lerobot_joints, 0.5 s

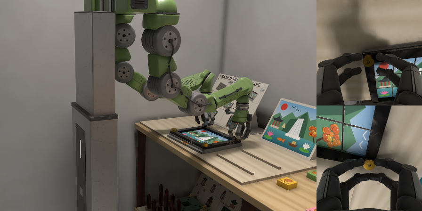R joints -7 8 39 58 132 132 121, 551 -134 46, 0 1 -100, 95 31 0, 18, tips 19 -17 131, 18 17 131, -18 6 129, -18 -5 129. L joints -9 1 44 62 130 134 -136, 527 126 49, 1 0 -100, -9 -100 0, 27, tips 18 21 132, 18 -22 130, -18 -25 131, -18 25 130. Torso joints 707. Base. Camera -560 -1414 581, 45 86 -22, 89 -46 3
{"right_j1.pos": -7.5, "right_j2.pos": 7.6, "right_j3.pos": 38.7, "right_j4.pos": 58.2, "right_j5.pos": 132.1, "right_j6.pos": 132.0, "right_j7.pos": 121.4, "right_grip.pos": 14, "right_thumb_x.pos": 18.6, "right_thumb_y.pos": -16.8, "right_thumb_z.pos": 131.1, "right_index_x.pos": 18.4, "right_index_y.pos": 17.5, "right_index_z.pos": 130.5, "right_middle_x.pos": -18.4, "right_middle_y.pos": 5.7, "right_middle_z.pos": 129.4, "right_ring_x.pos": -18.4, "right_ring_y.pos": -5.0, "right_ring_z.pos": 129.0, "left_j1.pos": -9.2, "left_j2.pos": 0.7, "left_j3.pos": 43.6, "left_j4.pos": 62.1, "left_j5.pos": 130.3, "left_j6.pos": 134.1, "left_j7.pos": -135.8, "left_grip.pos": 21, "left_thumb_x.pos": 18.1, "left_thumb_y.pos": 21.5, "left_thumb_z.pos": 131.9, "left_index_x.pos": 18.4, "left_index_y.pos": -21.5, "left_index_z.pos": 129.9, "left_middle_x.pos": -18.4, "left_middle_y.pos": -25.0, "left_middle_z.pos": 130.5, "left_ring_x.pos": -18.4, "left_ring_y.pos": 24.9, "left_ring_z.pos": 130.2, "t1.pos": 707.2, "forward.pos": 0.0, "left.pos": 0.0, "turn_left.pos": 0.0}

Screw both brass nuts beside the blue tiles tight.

{"right_j1.pos": -7.3, "right_j2.pos": 7.5, "right_j3.pos": 38.8, "right_j4.pos": 58.2, "right_j5.pos": 132.0, "right_j6.pos": 132.0, "right_j7.pos": 121.1, "right_grip.pos": 3, "right_thumb_x.pos": 18.9, "right_thumb_y.pos": -7.5, "right_thumb_z.pos": 125.0, "right_index_x.pos": 15.4, "right_index_y.pos": 3.5, "right_index_z.pos": 122.5, "right_middle_x.pos": -18.4, "right_middle_y.pos": -5.5, "right_middle_z.pos": 122.5, "right_ring_x.pos": -18.4, "right_ring_y.pos": 5.3, "right_ring_z.pos": 122.4, "left_j1.pos": -9.3, "left_j2.pos": -0.5, "left_j3.pos": 44.2, "left_j4.pos": 62.5, "left_j5.pos": 129.8, "left_j6.pos": 134.6, "left_j7.pos": -136.5, "left_grip.pos": 23, "left_thumb_x.pos": 18.1, "left_thumb_y.pos": 23.2, "left_thumb_z.pos": 131.0, "left_index_x.pos": 18.4, "left_index_y.pos": -22.1, "left_index_z.pos": 130.2, "left_middle_x.pos": -18.4, "left_middle_y.pos": -24.1, "left_middle_z.pos": 130.7, "left_ring_x.pos": -18.4, "left_ring_y.pos": 24.2, "left_ring_z.pos": 130.4, "t1.pos": 707.2, "forward.pos": 0.0, "left.pos": -0.1, "turn_left.pos": 0.0}
